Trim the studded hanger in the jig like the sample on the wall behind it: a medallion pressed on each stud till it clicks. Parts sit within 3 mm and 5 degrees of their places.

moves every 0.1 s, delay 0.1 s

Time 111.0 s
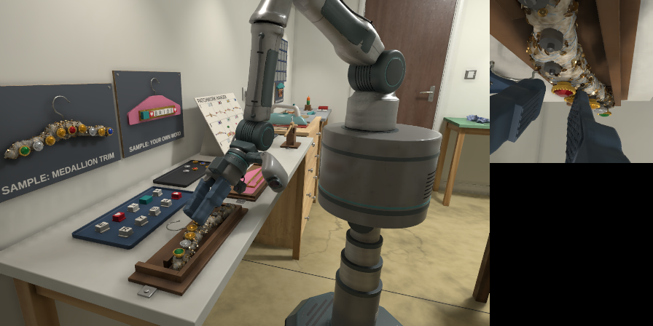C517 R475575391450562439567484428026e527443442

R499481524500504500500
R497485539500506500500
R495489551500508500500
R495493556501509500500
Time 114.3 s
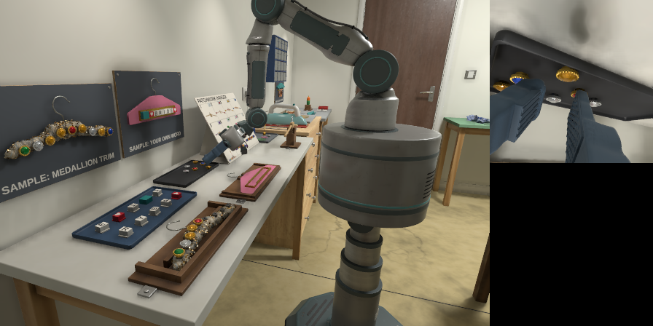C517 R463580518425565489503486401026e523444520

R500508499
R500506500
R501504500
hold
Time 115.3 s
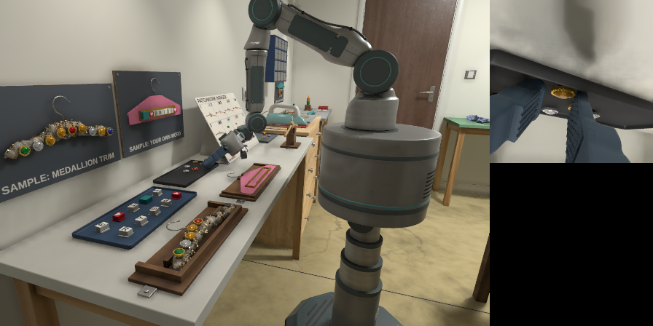C517 R463584518425565489503486401022e521448521

hold
hold
R501494500
R501487500
R502480495500499500500
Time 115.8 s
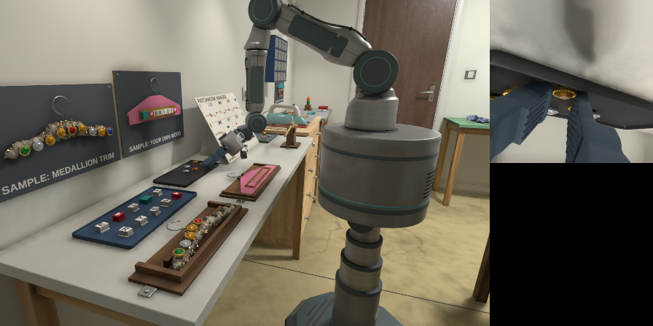C517 R462584518425565489503486401019e521447521

R503477485500497500500
R505477471500495500500
R506479456500493500500
R507483445499492500500
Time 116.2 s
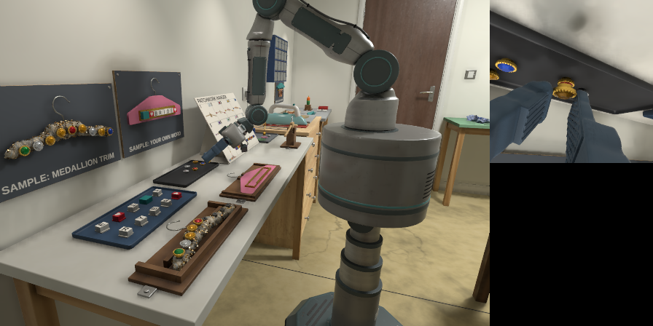C517 R463576512426565486506486401019e524440516

R507486441499491500500
R507489441499490500500
R508491441499490500500
R508492441499490500500
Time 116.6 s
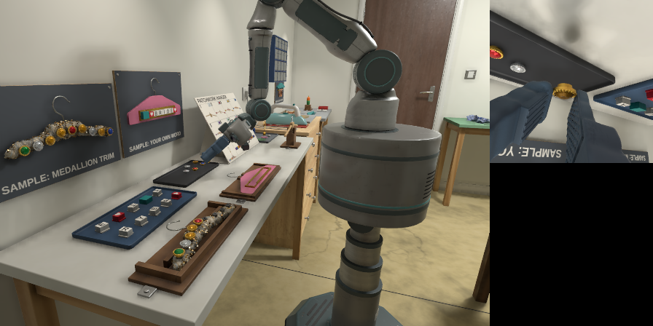C517 R466570489428566478517486403019e524434501

R509493440499490500500
R508494440499490500500
R509495441499491500500
R509496441499490500500
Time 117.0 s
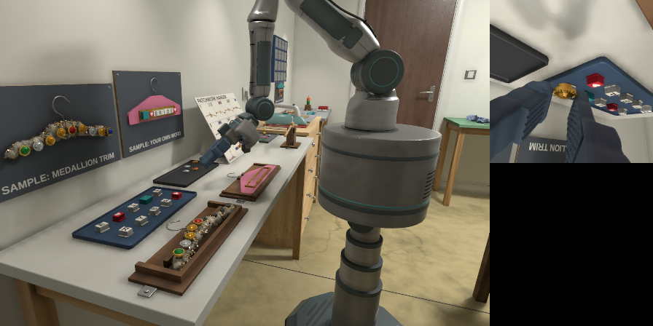C517 R469568465432566468530485406019e524431486

R509497441499490500500
R508498440499490500500
R508499441499491500500
R508499441499490500500
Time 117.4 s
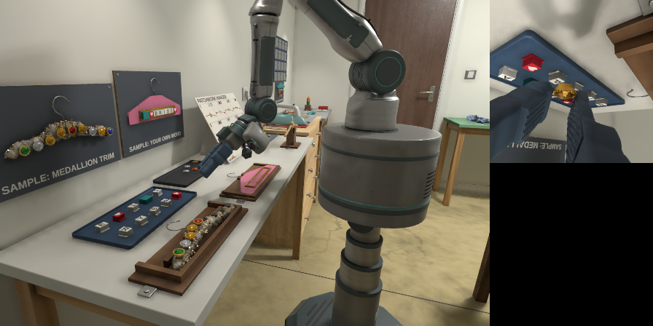C517 R472567441437566459542484411019e526431470

R509500441499490500500
R509502441499490500500
R509504441499491500500
R508506447499492500500
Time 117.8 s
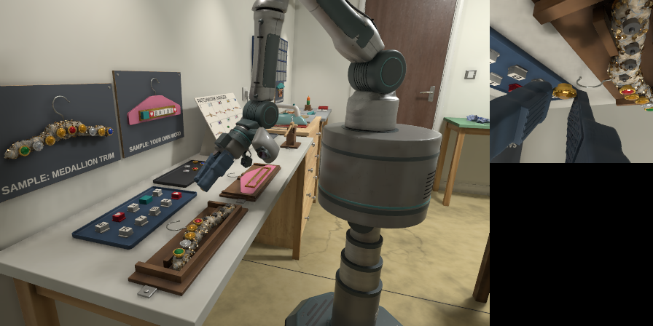C517 R475568417443565450553484417019e529433456

R507508458499493500500
R505508473499495500500
R503507487499497500500
R502504496
